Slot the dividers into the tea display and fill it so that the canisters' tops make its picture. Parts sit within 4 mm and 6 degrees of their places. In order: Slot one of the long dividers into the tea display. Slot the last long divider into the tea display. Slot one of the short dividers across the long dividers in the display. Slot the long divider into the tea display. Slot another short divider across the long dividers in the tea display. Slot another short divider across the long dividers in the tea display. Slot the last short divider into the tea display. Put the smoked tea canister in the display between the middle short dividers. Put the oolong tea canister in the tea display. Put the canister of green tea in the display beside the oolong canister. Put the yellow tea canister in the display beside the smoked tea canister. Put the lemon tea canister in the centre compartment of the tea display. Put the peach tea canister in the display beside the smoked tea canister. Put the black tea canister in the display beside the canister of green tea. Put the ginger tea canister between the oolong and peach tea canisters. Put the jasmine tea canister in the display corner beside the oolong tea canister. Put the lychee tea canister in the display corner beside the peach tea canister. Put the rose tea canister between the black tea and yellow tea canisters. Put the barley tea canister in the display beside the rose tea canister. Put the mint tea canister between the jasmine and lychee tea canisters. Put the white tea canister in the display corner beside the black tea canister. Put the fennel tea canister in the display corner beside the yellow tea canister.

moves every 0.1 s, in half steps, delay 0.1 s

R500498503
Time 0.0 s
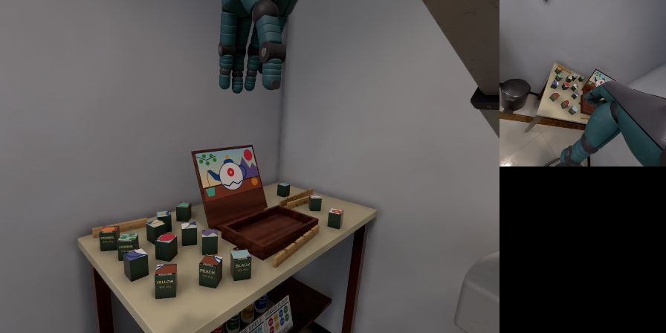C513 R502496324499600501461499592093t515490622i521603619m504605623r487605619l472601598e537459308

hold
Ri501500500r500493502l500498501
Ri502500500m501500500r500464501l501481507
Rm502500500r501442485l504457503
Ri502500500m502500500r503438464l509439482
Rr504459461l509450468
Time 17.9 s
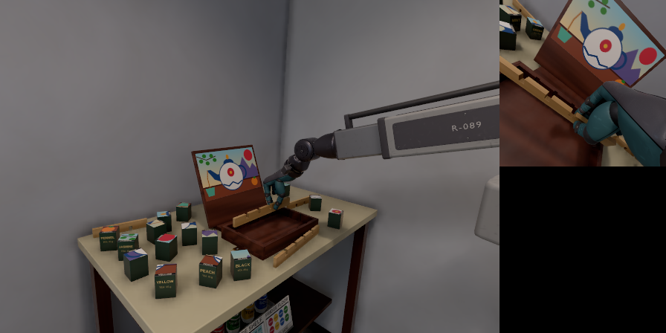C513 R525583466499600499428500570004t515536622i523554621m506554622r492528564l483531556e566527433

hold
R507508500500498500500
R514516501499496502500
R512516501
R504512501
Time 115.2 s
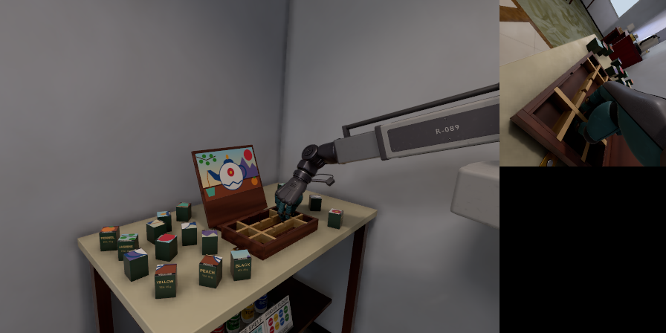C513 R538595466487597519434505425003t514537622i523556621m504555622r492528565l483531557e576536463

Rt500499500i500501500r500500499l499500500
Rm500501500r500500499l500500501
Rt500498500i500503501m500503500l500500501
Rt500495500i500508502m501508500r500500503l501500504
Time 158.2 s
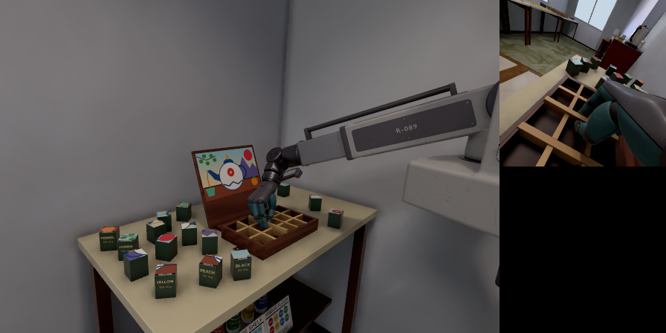C513 R519593447512597477430492429003t514537621i519554621m508554622r492529564l483531557e548540467

hold
R501500506
Ri502483493m503487493
R499500504
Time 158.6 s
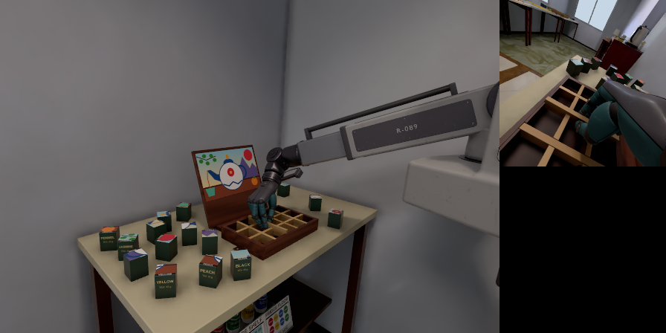C513 R519593447512596477431492428003t512537621i518555621m501555622r493529564l483531557e548540467

R500500503
Rt504529485m498485491
R502498504
hold
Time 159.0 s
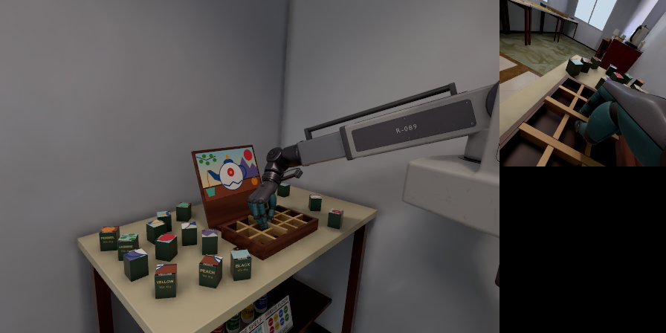C513 R519593447512597477430492429003t513537621i518555621m506555622r493529564l483531557e548540467

Ri502482493m501486492
hold
hold
R499502504t505533481i498484493m504485492
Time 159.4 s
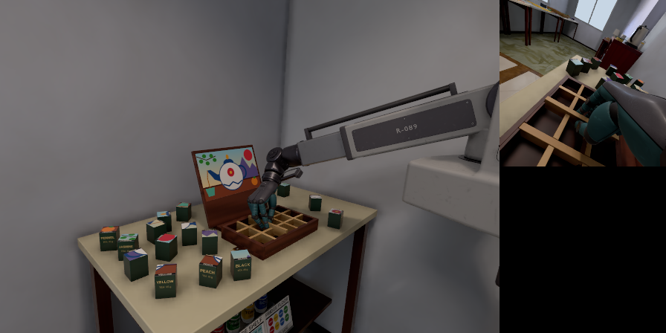C513 R519593447512596477430492429003t513537621i523555621m501555622r493529564l483531557e548540467

R499506504t504535480m504484492
R500510503m503484491
R500514503t504534480i498481492m502483490
R500514503m501482489
Ri498481492m499481489
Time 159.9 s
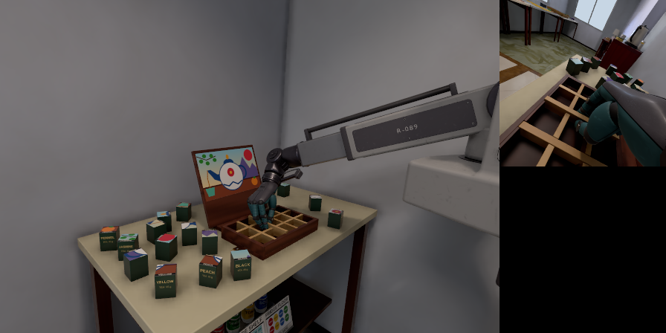C513 R519594447512597477430491429002t514538621i521555621m506555622r493529564l483531557e548540467

Ri496483493
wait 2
R500506503t501518492i498491497m500490495
Rt500499500i500499500m499500500r500499500
Ri500501500m500501500r500499500
R502504501r500501500
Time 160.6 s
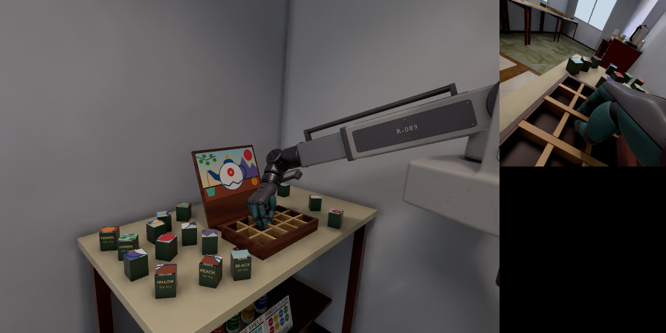C513 R519594447512597477430492429005t515536621i523556622m506556623r493529564l483531557e548541467

Rt499500500i500501500m500501500r500501500
Rt499499500i500501500
Rt499496500i500505501m500505500l500500501
Rt500494500i500508501m500508500r499500506l499500502
Ri500506501m501506500r499501507l499500508
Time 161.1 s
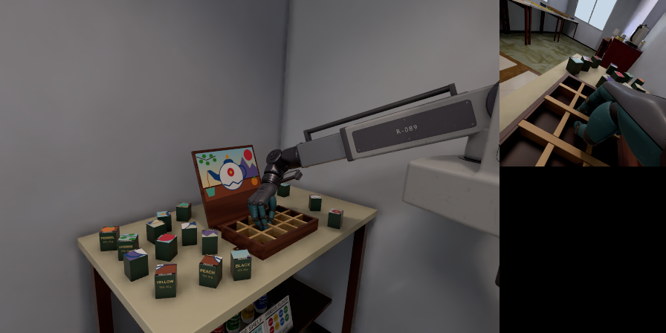C513 R519595447512597477430492429009t514534621i524559622m505558623r493529565l483531557e548541467

Rt501498500r499500505l500499508
Rt501500501r499502508l500501509
R500498503l500502507
R500496503r500501503l500502505
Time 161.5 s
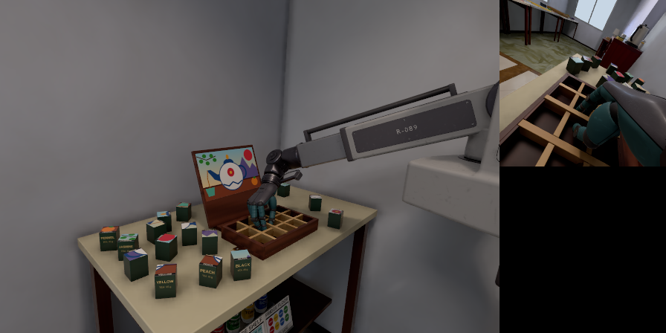C513 R519595447512597477430492429019t515530621i524565623m506564623r492530573l482530565e548541467

R502492501r500500502
R502486501r500500501l500501502
R502478501503500502500
R503468500512500507500
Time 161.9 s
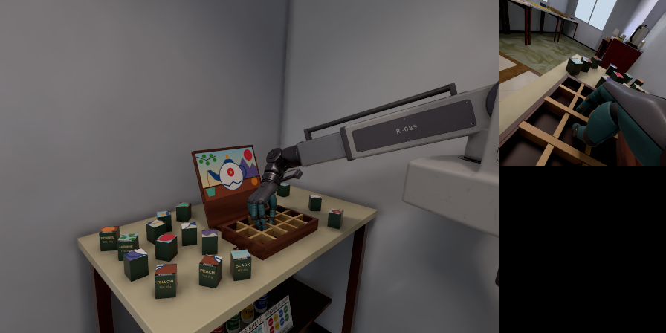C513 R519593447512597477430492429019t515530622i524565623m506564623r491531578l482532569e548540467

R504460498520502510500l500500501
R504458498525502514500
R504466498525500514500
R504484498520500510500
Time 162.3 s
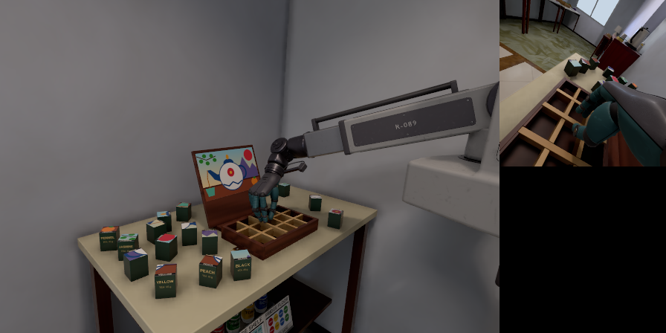C513 R519586447506599489430496428019t515530622i524565623m506564623r491531578l482532570e552530461

R503500500512500507500
R502510501506500505500
R500512503
hold
